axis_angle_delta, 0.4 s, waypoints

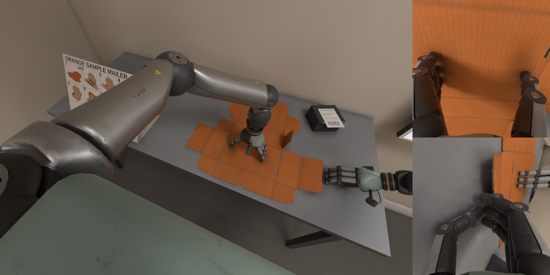R 567 -305 25, -2 79 -61, 0 61 79, 0, tips 0 -6 142, 23 6 145, 0 10 146, -23 6 145. L 568 31 17, 1 -1 -100, -1 100 -1, 126, tips 0 75 145, 23 -74 147, 0 -74 147, -23 -74 147. Base. Head 24 54. Camera 119 28 690, 53 24 -81, 41 -91 0

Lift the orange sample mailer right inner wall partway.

right position: 0.1 4.7 0.9; rotation: -0.71 -0.24 -0.66 0.2; gripper: 0.3; thumb: 0.0 -0.6 0.2; index: 0.0 0.4 0.2; middle: 0.0 0.0 0.0; ring: 0.0 0.4 0.2
left position: -0.3 -0.1 -1.2; rotation: -0.73 0.44 -0.52 0.4; gripper: 11.6; thumb: 0.0 -1.6 0.5; index: 0.0 0.9 0.3; middle: 0.0 0.3 0.1; ring: 0.0 0.1 0.1
base: 0.0 0.0 0.0
head: -0.1 0.0
